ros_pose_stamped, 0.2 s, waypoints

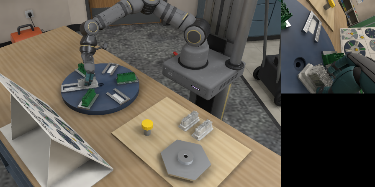R 573 -155 48, 24 -14 -96, 51 86 0, 17, tips 12 22 104, 18 51 106, 4 52 105. Base. Camera 1036 654 726, -53 -56 -63, -73 69 0
pose: {position: {x: 0.5728, y: -0.1552, z: 0.0485}, orientation: {x: 0.261, y: 0.955, z: -0.035, w: 0.133}}
gripper: {position: 0.0166}
thumb: {thumb_x: 0.0120, thumb_y: 0.0221, thumb_z: 0.1044}
index: {index_x: 0.0177, index_y: 0.0507, index_z: 0.1059}
middle: {middle_x: 0.0041, middle_y: 0.0519, middle_z: 0.1052}
base: {forward: 0.0000, left: 0.0000, turn_left: 0.000}

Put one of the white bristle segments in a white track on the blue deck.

pose: {position: {x: 0.6040, y: -0.1735, z: 0.0482}, orientation: {x: 0.262, y: 0.955, z: -0.036, w: 0.133}}
gripper: {position: 0.0016}
thumb: {thumb_x: 0.0178, thumb_y: 0.0606, thumb_z: 0.0849}
index: {index_x: 0.0161, index_y: 0.0230, index_z: 0.0917}
middle: {middle_x: 0.0036, middle_y: 0.0390, middle_z: 0.0990}
